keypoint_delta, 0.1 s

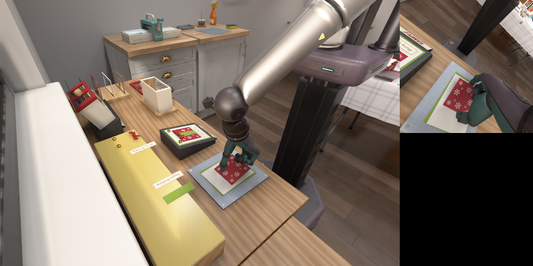R 96 452 434, -26 95 -18, 78 31 54, 40, tips 15 13 124, 15 91 122, 6 44 73, -10 41 64, -21 39 58. Base. Camera 486, 0 60 80, 100 0 0

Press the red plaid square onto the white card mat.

R488499494519512511514500508t500500500i500499502m500500500r500500501l500500501 B500500500
